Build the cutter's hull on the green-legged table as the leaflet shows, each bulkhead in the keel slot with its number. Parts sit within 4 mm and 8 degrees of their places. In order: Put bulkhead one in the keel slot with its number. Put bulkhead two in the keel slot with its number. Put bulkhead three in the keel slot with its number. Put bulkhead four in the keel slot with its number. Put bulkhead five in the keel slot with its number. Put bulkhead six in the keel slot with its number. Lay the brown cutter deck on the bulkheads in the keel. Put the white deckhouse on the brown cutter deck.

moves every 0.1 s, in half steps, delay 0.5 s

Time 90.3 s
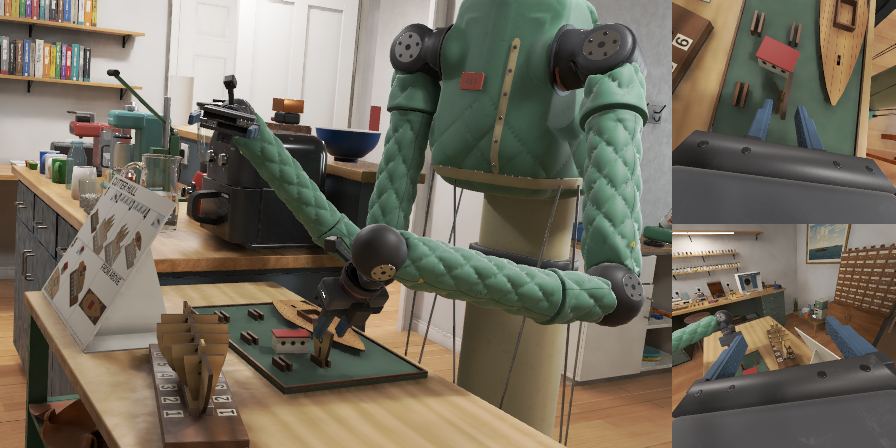C509 R444524652498507400401485501110e537603731 L507607580470579554588500548032e636582605

L502496501
hold
hold
hold
hold
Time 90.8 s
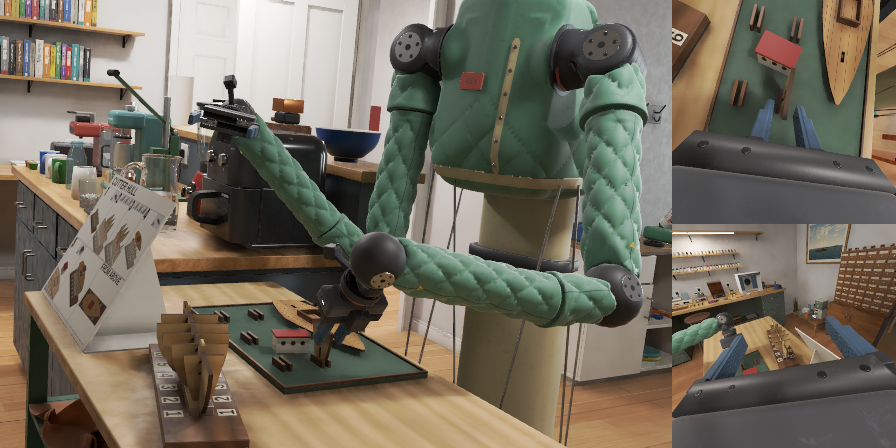C509 R444524652498507400401485501110e537603731 L506609580470579554588500548007e636582605

L500484502
L500468502
L500446502
L500432502
L500428502
L500436502
L500452502
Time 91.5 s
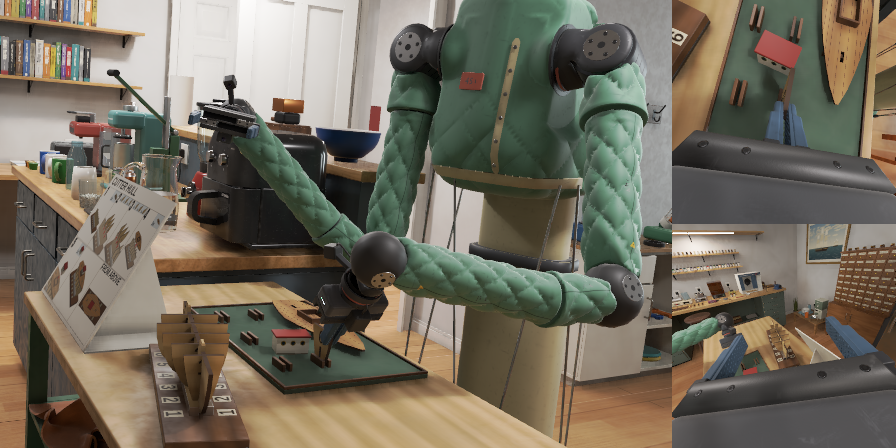C509 R444524652498507400401485501110e537603731 L507607580470579554588500548005e636582605

L500466502
L500482502
hold
hold
L492488502500494500500
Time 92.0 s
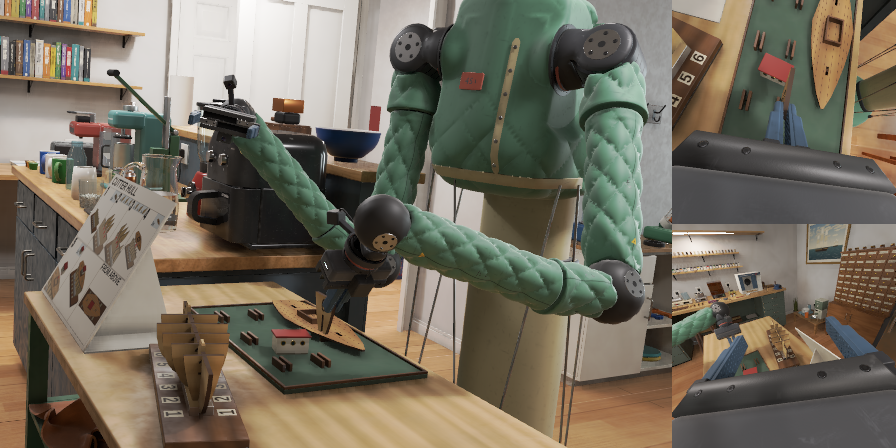C509 R444524652498507400401485501110e537603731 L507592580470579554588500548005e634579601

L484480502500488500500
L469468501500480500500
L457460500500472500500
L449458500500466500500
L446464499500464500500
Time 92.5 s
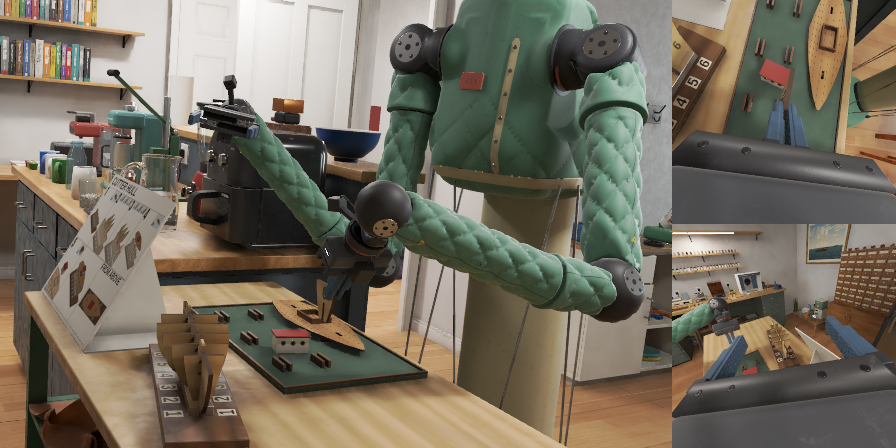C509 R444524652498507400401485501110e537603731 L506589580470579554587500549005e634579601

L447470500500462500500
L448474498500462502500
L446482499499462502500
L448490496498462500500
L446494499500462500500
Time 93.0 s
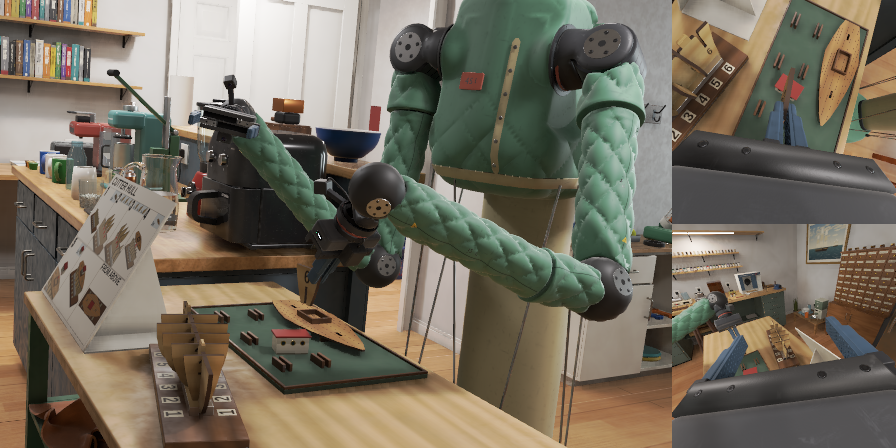C509 R444524652498507400401485501110e537603731 L496580579459579546574499567005e626580603

L448496498500462502500
L448498498499464502500
L450498496498462500500
L450496496498462500500e456500521
L450496498500462500500e453500526
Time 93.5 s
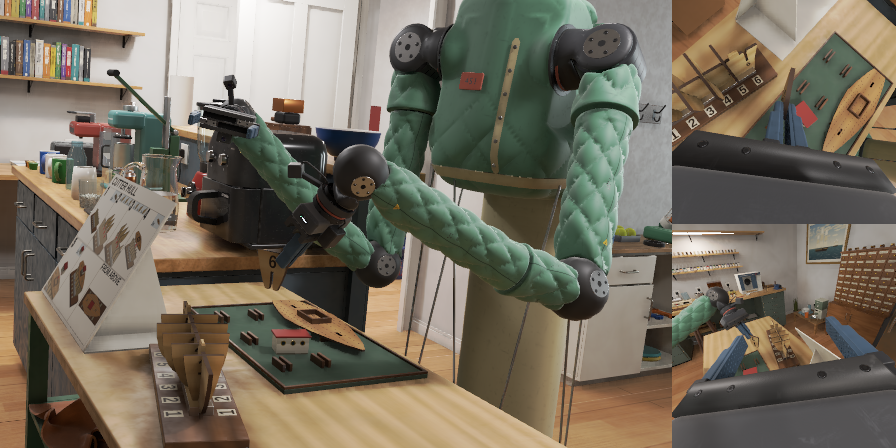C509 R444524652498507400401485501110e537603731 L482576578446579529547499588005e617582609

L450498496500462502500e441504545
L450498496499462502500e428508569
L452500497498464500500e422508578
L456500498498466500500e421502581
L460504497498468500500e425498580
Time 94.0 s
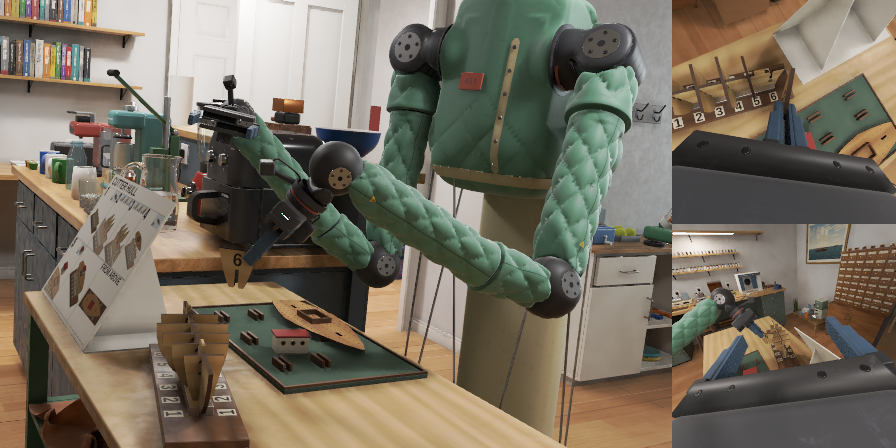C509 R444524652498507400401485501110e537603731 L467576577438578509515500599005e608583616

L468508497498474500500e434494569
L483514498500482500500e459496543
L493518498500490500500e480496519
hold
hold
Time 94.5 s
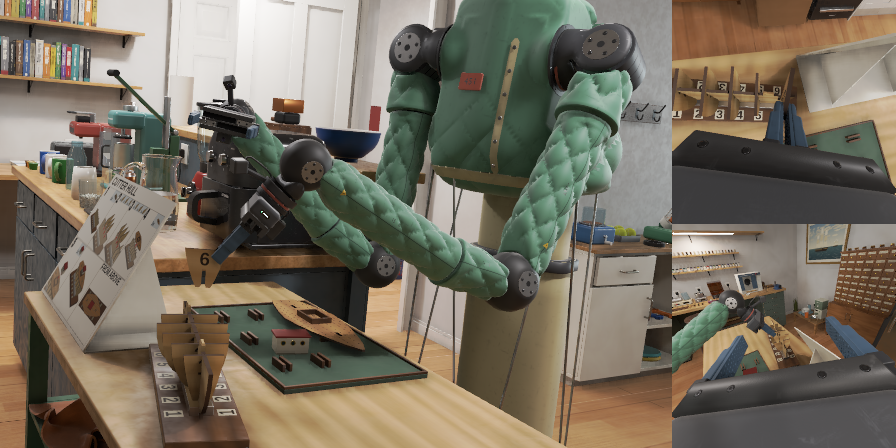C509 R444524653498507400401485501110e537603731 L454577575438578490483499598005e589585636

L504496501
hold
hold
hold
hold
